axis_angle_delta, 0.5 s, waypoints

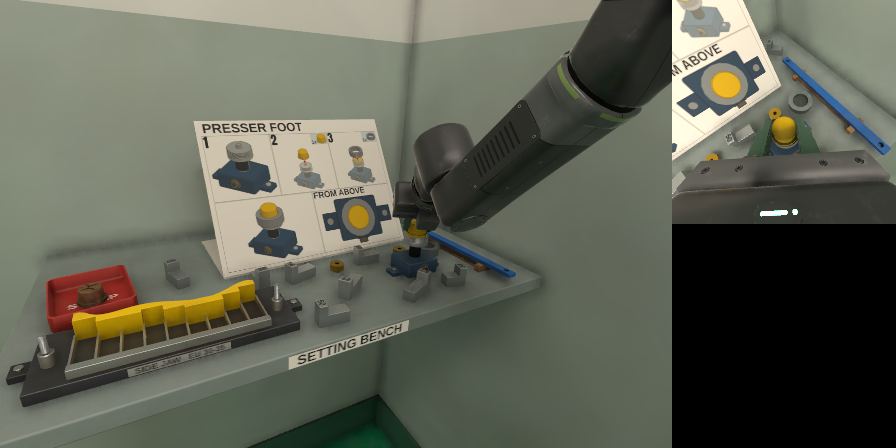R 629 -196 96, 58 -44 -68, -61 -79 0, 32. Camera 166 295 331, 78 -52 -34, -54 -84 3

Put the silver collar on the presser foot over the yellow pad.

position: -0.3 0.3 1.0; rotation: 0.65 0.29 -0.70 0.1; gripper: 5.2
